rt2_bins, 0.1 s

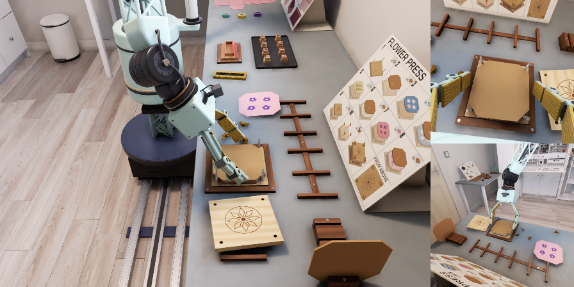R 805 391 44, 0 56 -83, 100 1 0, 152. Base. Camera 1473 364 674, -75 -4 -65, -2 100 -4

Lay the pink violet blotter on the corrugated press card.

0 124 129 131 128 128 128 35 128 128 128
